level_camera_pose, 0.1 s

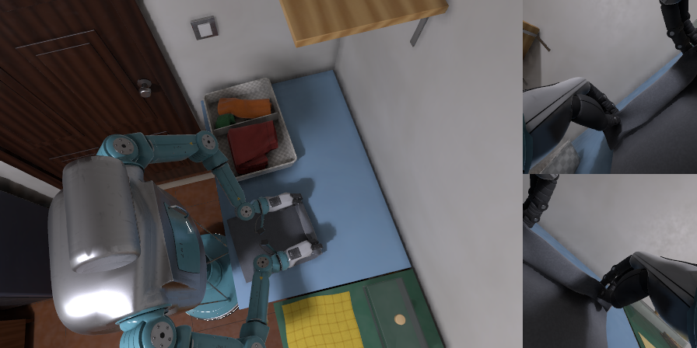R 115 1190 182, 63 75 21, 71 -66 23, 3, tips 19 36 124, 26 53 125, 5 54 127. L 57 1191 353, 63 75 21, -71 66 -24, 0, tips 15 -38 125, 21 -53 126, 6 -54 127. Base. Camera 2044, -7 93 37, 100 7 0
R529797296563575521571434523003t500500500i500500500m500500500 L514798338563575521429566476000t500500500i500500500m500500500 B500500500

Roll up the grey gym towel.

R528798295566572522568430522000t499525490i493483492m500488493 L514798338565573522431569477000t503471487i498519491m499512493
